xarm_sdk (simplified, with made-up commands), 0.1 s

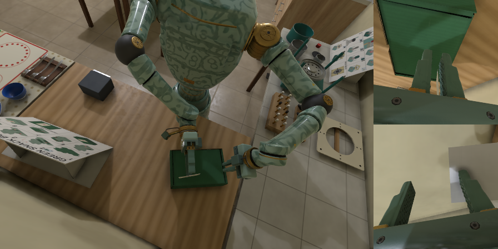R 617 165 992, 91 42 -8, -8 -3 -100, 60. L 532 294 925, 13 -35 -93, 93 37 0, 12. Base. Camera 763 134 1587, -45 -6 -89, -36 93 12
right.set_servo_cartesian([616.8, 165.0, 991.6, -94.8, 0.0, -65.3])
right.set_gripper_position(463)
left.set_servo_cartesian([532.4, 294.2, 925.0, -179.7, 21.8, 111.7])
left.set_gripper_position(93)
base.move(0.0, 0.0, 0.0)

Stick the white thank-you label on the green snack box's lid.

right.set_servo_cartesian([617.0, 164.7, 991.5, -94.8, 0.1, -65.3])
left.set_servo_cartesian([532.5, 294.2, 924.7, -179.7, 21.8, 111.7])
base.move(2.4, 4.6, 1.3)
